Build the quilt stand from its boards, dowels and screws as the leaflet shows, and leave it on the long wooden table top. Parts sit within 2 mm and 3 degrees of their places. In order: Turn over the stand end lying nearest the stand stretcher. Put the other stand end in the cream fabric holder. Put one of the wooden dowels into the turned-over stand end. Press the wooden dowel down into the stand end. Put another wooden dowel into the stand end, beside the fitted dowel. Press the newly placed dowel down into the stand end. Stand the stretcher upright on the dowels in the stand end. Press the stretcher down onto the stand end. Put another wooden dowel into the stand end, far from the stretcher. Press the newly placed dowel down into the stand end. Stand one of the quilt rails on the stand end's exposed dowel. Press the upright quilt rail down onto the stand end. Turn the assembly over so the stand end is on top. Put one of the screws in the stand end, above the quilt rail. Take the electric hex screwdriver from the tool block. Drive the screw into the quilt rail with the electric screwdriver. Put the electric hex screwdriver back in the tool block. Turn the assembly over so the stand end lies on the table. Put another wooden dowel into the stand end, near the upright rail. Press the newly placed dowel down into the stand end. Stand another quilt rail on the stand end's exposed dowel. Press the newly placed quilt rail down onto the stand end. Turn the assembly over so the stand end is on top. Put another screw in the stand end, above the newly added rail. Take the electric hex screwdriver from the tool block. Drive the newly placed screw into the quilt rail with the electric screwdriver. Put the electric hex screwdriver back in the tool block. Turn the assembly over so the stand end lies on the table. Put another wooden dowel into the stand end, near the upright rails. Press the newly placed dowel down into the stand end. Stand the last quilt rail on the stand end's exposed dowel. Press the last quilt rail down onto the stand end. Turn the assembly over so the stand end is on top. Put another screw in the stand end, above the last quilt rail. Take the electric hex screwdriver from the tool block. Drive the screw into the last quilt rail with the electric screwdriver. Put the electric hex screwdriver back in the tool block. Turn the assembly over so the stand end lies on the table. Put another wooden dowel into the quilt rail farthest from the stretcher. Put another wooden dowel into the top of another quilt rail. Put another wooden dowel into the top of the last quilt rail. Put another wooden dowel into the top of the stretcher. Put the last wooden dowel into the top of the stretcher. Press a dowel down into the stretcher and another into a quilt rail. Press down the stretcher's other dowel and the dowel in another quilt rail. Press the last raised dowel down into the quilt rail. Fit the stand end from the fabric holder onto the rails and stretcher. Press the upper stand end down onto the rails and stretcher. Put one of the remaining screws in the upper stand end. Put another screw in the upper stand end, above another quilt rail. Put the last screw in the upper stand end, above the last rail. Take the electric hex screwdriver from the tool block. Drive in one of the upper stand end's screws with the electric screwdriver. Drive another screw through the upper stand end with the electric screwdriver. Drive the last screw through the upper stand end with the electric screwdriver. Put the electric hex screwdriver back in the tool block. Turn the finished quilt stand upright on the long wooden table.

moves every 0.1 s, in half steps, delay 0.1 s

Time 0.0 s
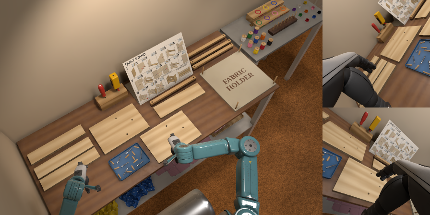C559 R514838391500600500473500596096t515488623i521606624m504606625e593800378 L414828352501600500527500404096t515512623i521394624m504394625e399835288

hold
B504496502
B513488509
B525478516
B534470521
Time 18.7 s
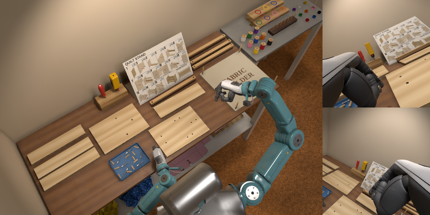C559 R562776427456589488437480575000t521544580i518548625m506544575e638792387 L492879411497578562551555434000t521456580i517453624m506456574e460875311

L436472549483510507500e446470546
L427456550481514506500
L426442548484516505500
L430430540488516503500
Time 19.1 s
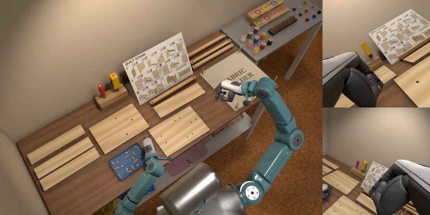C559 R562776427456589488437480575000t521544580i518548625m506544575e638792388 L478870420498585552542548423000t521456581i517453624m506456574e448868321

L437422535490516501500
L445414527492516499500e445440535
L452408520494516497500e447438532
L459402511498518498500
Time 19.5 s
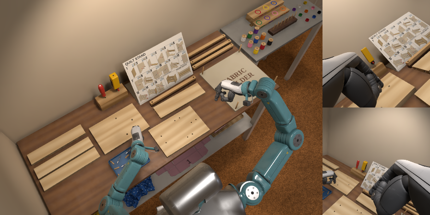C559 R562776427456589488437479575000t521544580i518548625m506544575e638792387 L466853426504588547533544416000t521456581i517453624m506456574e436856328

L465400505500518498500
L470400499502518498500
L474400494502518496500
L481396486504520496500
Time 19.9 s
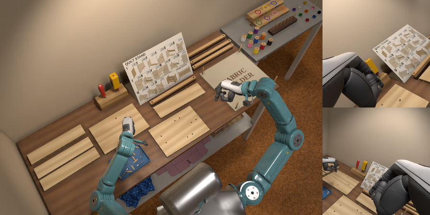C559 R562776427456589488437480575000t521544580i518548625m506544575e638792387 L460832426512587547522544413000t521456580i517453624m506456574e429844332

L484394481506520499500
L488396475508520499500
L492396471510520497500
L495398465512520497500
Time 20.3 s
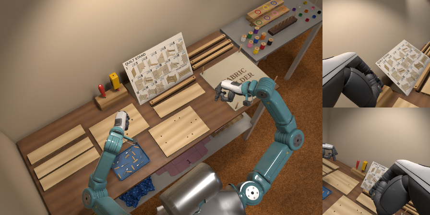C559 R562776427456589488437480575000t521544580i518548625m506544575e638792387 L458806420521584551508550414000t521456580i517453624m506456574e423834334

L497400462512520499500
L500404458512520501500
L498408454510518499500
L484424450502512496500
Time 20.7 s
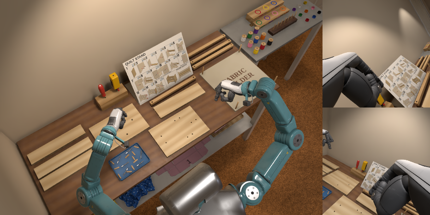C559 R562776427456589488437480575000t521544580i518548625m506544575e638792387 L458786411529579554497557418000t521456580i517453624m506456574e420825335

L466442449490506495500
L444462445477500492500
L427478438467496489500
L426484427463496487500
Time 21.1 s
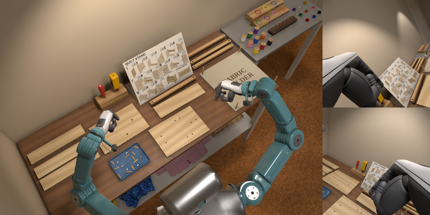C559 R562776427456589488437480575000t521544580i518548625m506544575e638792387 L448780400533585542499545411000t521456580i517453624m506456574e415815331

L434484422465498487500e468452455
L450484427471502489500e465450443
R500500500 L461488438477504492500e469454441
L474490456484502495500e480468456
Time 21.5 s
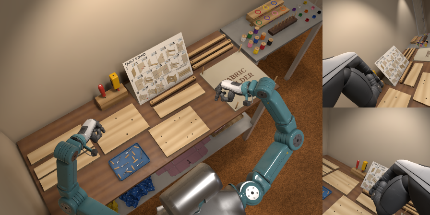C559 R562776427456589488437479575000t521544580i518548625m506544575e638792388 L436777383541589522501523403000t521456580i517453624m506456574e408805320

L484494473490502497500e488480471
L493498487e495490488
L498498496
L500500500
